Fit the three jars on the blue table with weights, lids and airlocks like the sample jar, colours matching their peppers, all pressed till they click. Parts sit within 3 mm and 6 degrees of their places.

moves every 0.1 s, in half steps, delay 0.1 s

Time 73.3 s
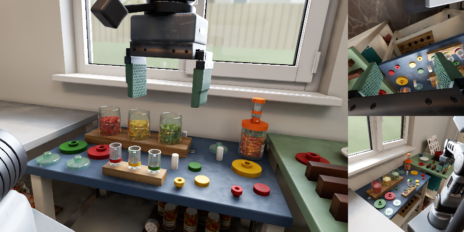C515 R495516328501600500411500545094e412466310

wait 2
B502500501
B503500501
B505500502
B506500502
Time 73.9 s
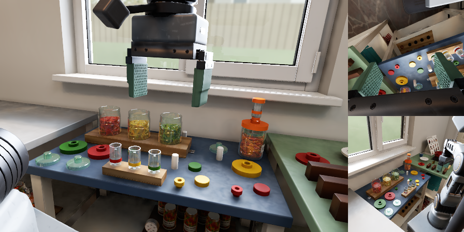C515 R495516329501600500410500545094e412466310

B508500503
B509500503
B510500504
B510500504
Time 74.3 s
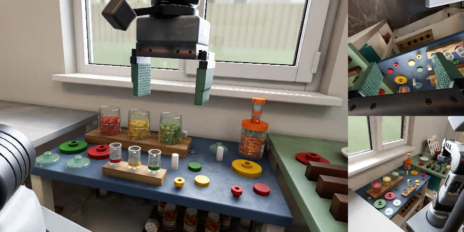C515 R497516333501600500410500544094e414466313

B510500504
B510500503
B511500503
B511500503
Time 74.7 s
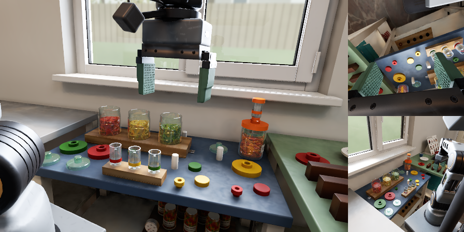C515 R498516337501600500410500543094e415466317

B510500504
B508500503
B507500503
B506500502
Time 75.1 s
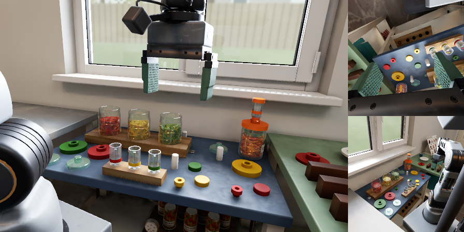C515 R499516341501600500409500542094e417466320

B505500502
B504500501
hold
hold
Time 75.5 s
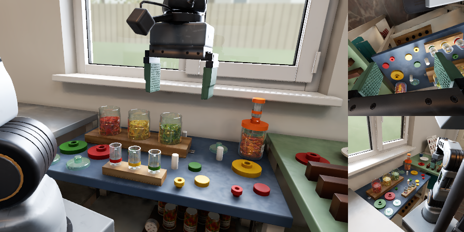C515 R500516344501600500409500542094e418466322

hold
hold
hold
hold
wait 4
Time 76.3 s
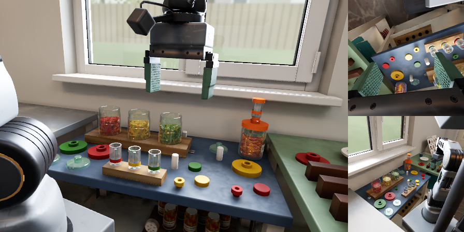C515 R500516344501600500409500542094e418466322

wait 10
R484510512500500500460
R465522527499500501460
R443536541499500501460
R428546552
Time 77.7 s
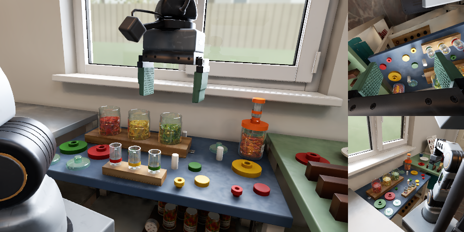C515 R497518346500600500409500542094e416466321

R421552559500500500460
R418552562501500501461
R418552562
R418554562
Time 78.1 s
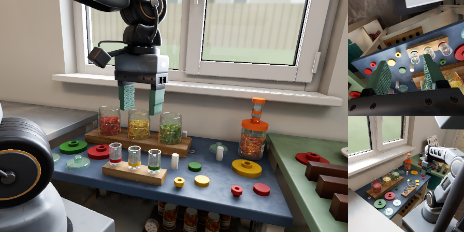C515 R479529360500600499409500542054e411469311

R418554562501500499500
R418554562
R418552562
R418552562
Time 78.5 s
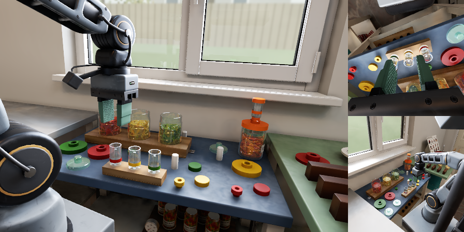C515 R462541373501600500409501542038e418469303

R418554562
R419554563
R419554563
R419556563
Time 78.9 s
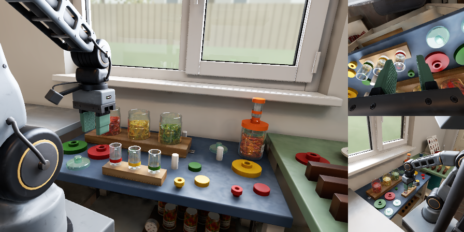C515 R447550384501600500409501542038e430466308

R424564559
R434568552
R453564535
R475554520
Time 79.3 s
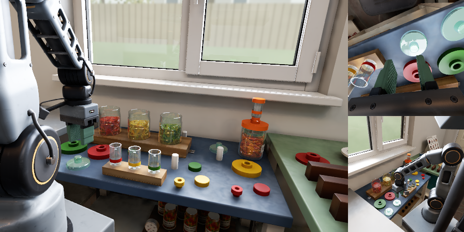C515 R430565397501600500409501542038e434464327

R490532509
hold
hold
hold
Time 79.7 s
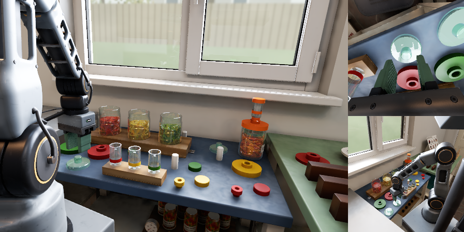C515 R428571398500600500409500542038e433464335

R499512499500500500494
R497524494
R496536496
R497540497
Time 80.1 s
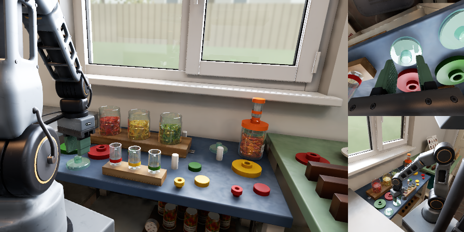C515 R428574398500600500409500542032e433465336

R499534499
R501524499
hold
R500504500
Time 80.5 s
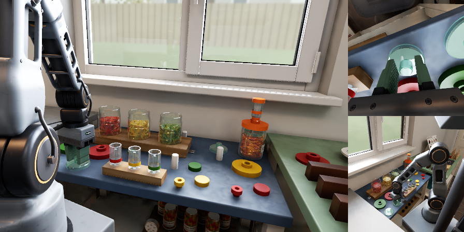C515 R428580397500600500409500542032e432466342

hold
R500500500500498500483
hold
R500500500500500500500
hold
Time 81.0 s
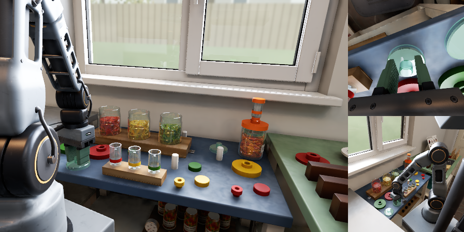C515 R428581397500600500409500541032e432466343

hold
hold
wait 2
R501488501500500500492
R501468501
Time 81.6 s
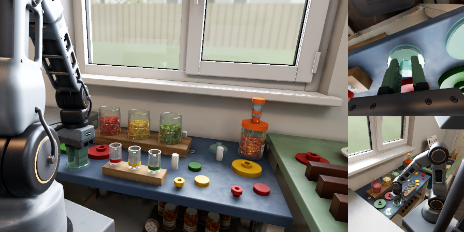C515 R428581398500600500409500542021e432466343

R511444506
R525424515
R543418526
R559424535
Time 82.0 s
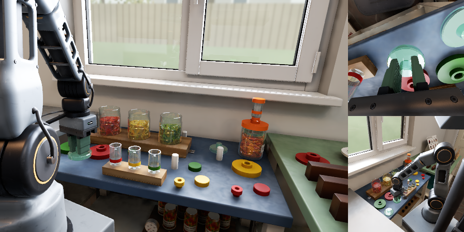C515 R430570399500600500409500542021e433464335

R573438544
R581450550
R586458552
R587462551
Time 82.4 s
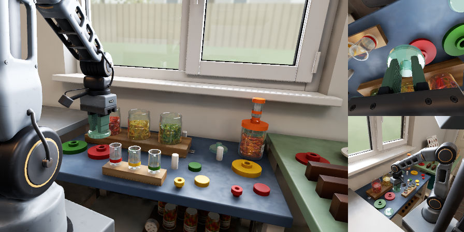C515 R444557407500600500409500542021e435464334

R588464552
R588466552
R590466553
R590464553
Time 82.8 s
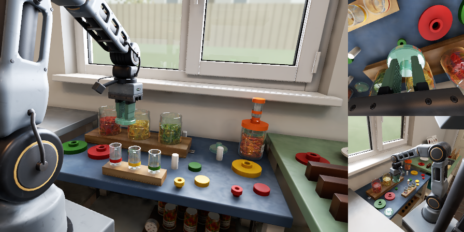C515 R463549418500600500409500542021e439466343

R588464552
R587464551
R586466552
R581472550
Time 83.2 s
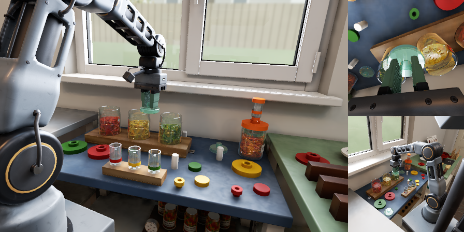C515 R481541428500600500409500541021e446470354

R568484541500500500500
R547502528
R525512515
hold
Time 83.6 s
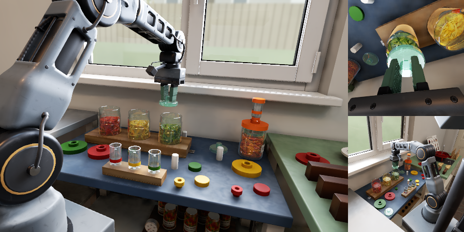C515 R495538437500600500409500541021e454476364

hold
R500498500
hold
R501508499
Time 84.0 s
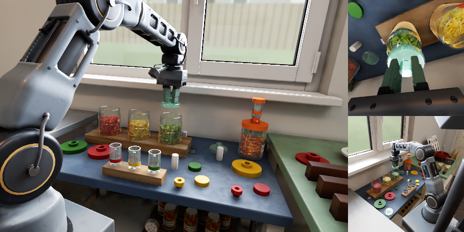C515 R497539438500600500409500541021e455477364

R504522496
R506536495
R504542496
R500546497
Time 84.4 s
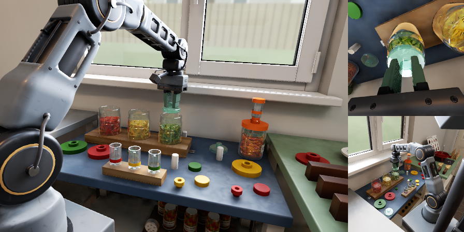C515 R497545437500600500409500541021e456478365

R500550500
R499548501
R499540501
R499526499
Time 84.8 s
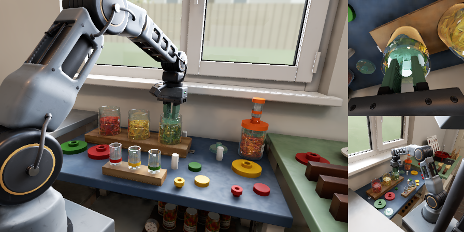C515 R497555437500600500409500542021e457479367

R500512500
R500502500
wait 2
R500500500500500500510
R500500500500500500508
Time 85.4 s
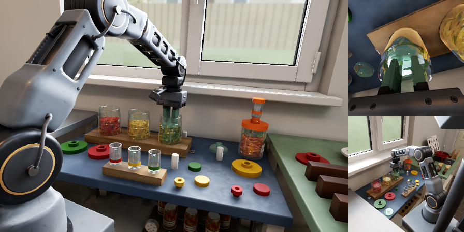C515 R497557437500600500409500541021e457480367

hold
hold
hold
hold
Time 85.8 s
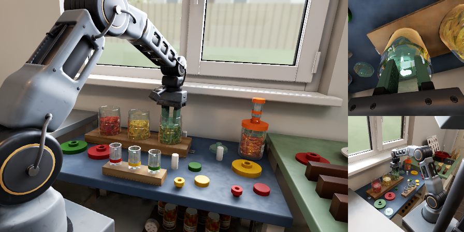C515 R497557437500600500409500542031e457480367

R501494499
R501484499
R500474500
R500466500
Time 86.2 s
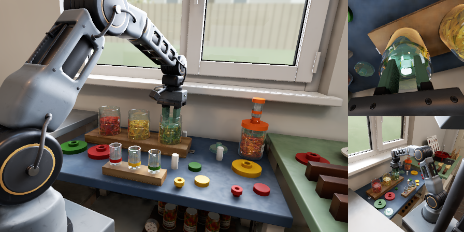C515 R497556437500600500409500541029e457479367

R504460502500498500509
R513452499500494500500
R527458500500488500500
R544474500500478500500
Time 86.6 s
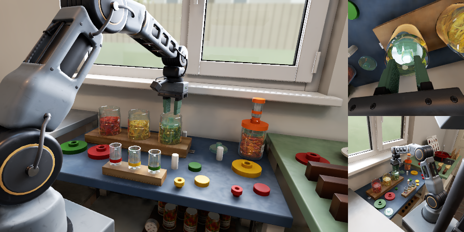C515 R498548437500600500408500540029e456478366

R559496503500472500500
R568512503500468500500
R573522503500464500500
R576532503500462500500
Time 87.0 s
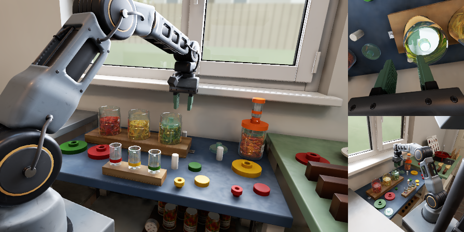C515 R510545437500600500403500522038e462482368

R578536502500464500500
R576538500500464500500
R575538502500464500500
R573542503500464500500
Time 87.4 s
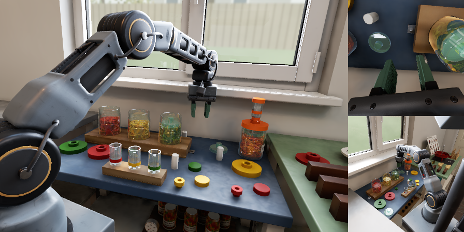C515 R526552437500600500400500496038e472492373

R573548503501466499500
R572556502501466499500
R559558503500472500500
R537554502500482500500
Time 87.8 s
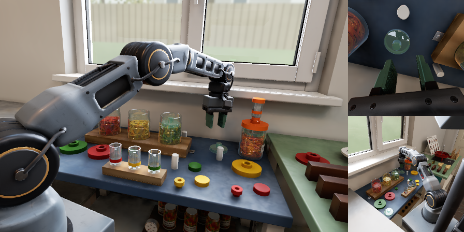C515 R541562438500600500404500470038e482507377

R515538502
R504516502501498499500
hold
R500498500
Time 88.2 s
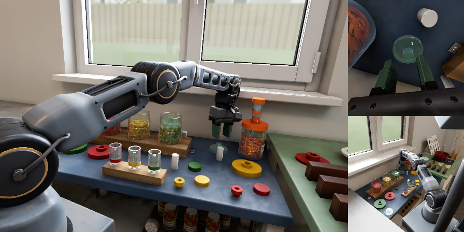C515 R546570438500600500407500463038e486515379

hold
hold
R496512498500500500494
R494524497
R494538497
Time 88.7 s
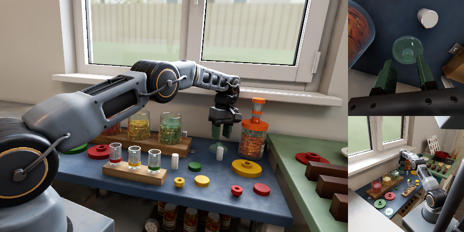C515 R545572438500600500407500463038e486515378

R496542498
R497538500
R500526500
hold
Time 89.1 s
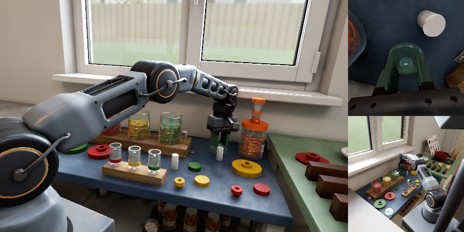C515 R545580438500600500407500463032e485515379

hold
hold
R500500500500500500483
hold
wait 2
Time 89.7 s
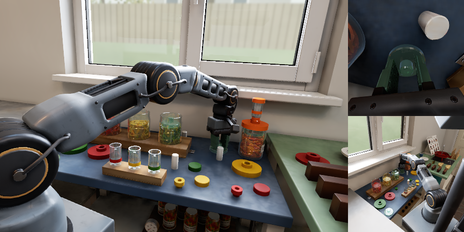C515 R545580438500600500407500463032e486515379

hold
hold
R500488500
R500466500500500500492
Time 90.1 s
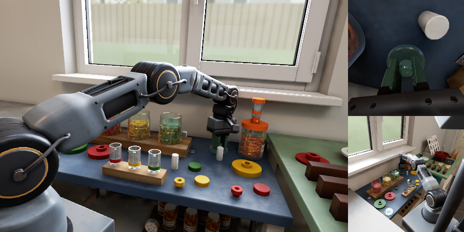C515 R545580438500600500407500463021e486515379

R500436500
R497410500
R487396501
R470392503500502500500
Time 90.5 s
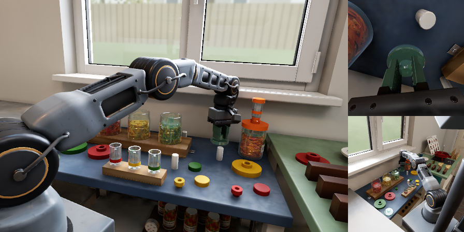C515 R545569438500600500407500463021e485512378

R447404505500504500500
R425422507500506500500
R406444507499508501500
R393464508499508501500
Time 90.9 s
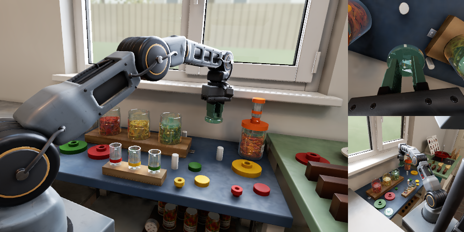C515 R535549439500600500406500465021e478500375

R389480509500508500500
R386486509500508500500
R388488511500508500500
R389488509500508500500
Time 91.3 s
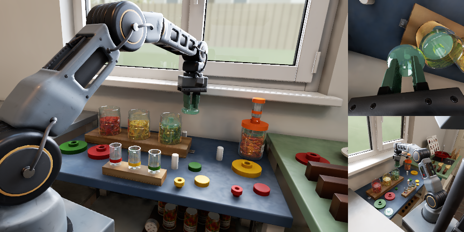C515 R512544441500600500404500471021e464485371

R389486509499508501500
R389486509499508501500
R389488509500508500500
R389488509500510500500
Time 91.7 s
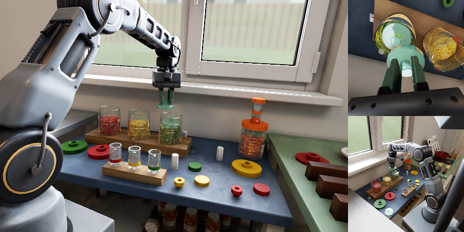C515 R489541443500600500403500477021e453478367

R402488508501508501500
R426492508501506501500
R455494504
hold
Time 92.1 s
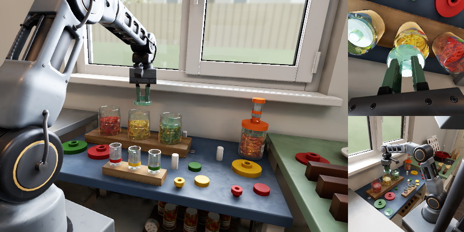C515 R469539445500600500402500482021e445475364

hold
hold
R500500500
R501508499
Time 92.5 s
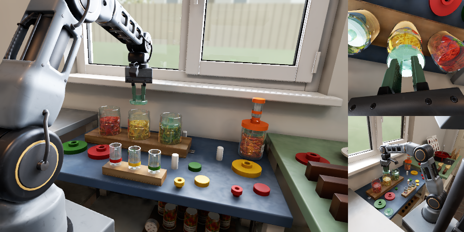C515 R466539445500600500402500483021e444474364

R504522499
R507536499
R504542499
R501544499
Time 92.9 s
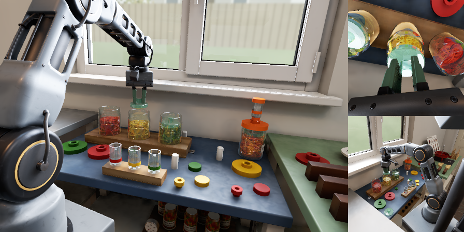C515 R467543445500600500402500483021e444475365

R500548500
R500548500
R500540500
R500526500
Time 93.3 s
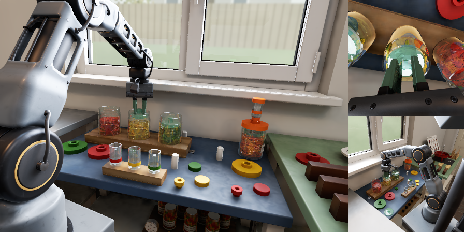C515 R467554445500600500402500483021e445476367

R500512500
hold
hold
R500500500500500500510
R500500500500500500508
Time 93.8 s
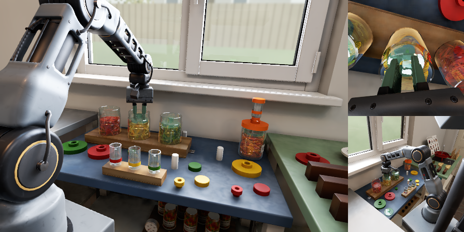C515 R467557445500600500402500483021e445477368

hold
hold
hold
hold
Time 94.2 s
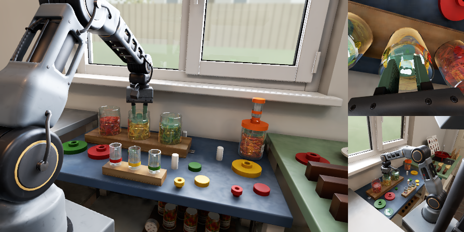C515 R467557445500600500402500483029e445477368

R499488499
R500464500
R493444495500502500500
R482436486500504500500
R459450473500508500509
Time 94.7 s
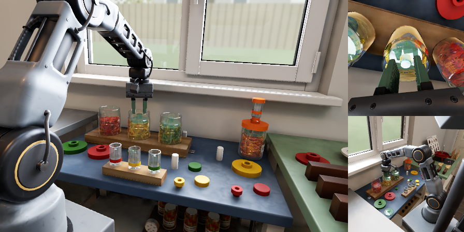C515 R467551444500600500401500483029e445476366

R434480455497512500500
R415510442497516500500
R408530438500516500500
R408540438500516500500
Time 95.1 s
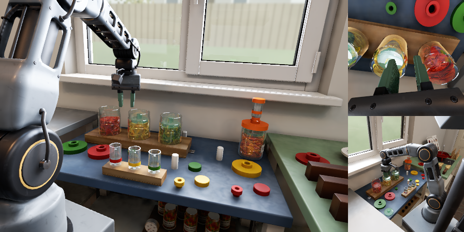C515 R454546436500600500400500491029e439470356

R409544439500516500500
R409544439500518500500
R411544438500518500500
R411544438499516501500
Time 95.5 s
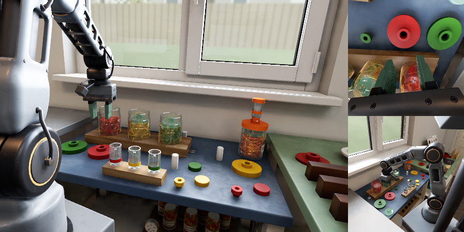C515 R435554423501600500400501503038e434467347

R411544441500516503500
R411544441501516501500
R411544441500516500500
R420538448499516501500
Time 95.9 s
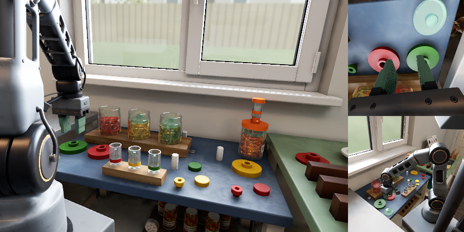C515 R416564411500600500401500515038e430466342

R438530459499512501500
R460518474500508500500
R482508489
R496502498
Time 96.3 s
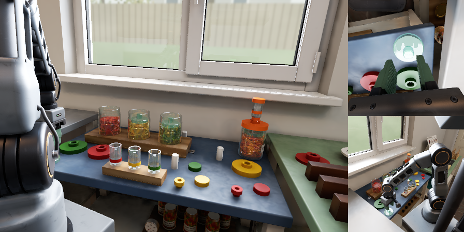C515 R403570402501600500403501524038e427466341

hold
hold
R499512501500500503494
R499526501
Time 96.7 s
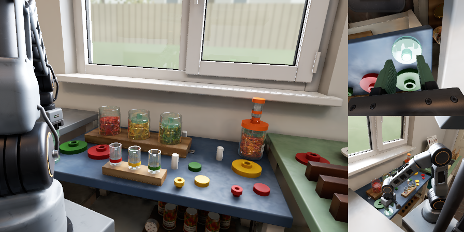C515 R402570401501600500403501524038e427466342

R500538500500500500500
R500542500
R500536500
R500524500
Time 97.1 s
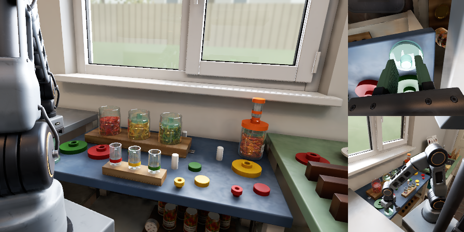C515 R402577402500600500403500524032e425467346

R500512500
hold
hold
R500498500500500500483
